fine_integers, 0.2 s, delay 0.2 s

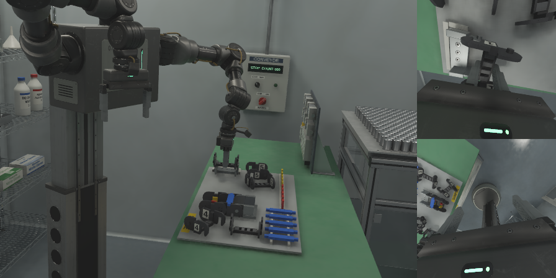R 390 -260 408, 1 0 -100, -33 -94 0, 110. L 265 469 75, 0 0 -100, 45 -89 0, 27. Base. Camera 1267 -1163 687, -54 80 -26, 82 57 6
38973,-25974,40849,-30932,5303,-75,11000,26547,46895,7486,-30526,-7291,50,2699,0,0,0

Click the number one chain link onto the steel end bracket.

39031,-26007,40822,-30930,5301,-66,11000,26677,46775,6951,-30525,-7293,63,0,4,0,-1
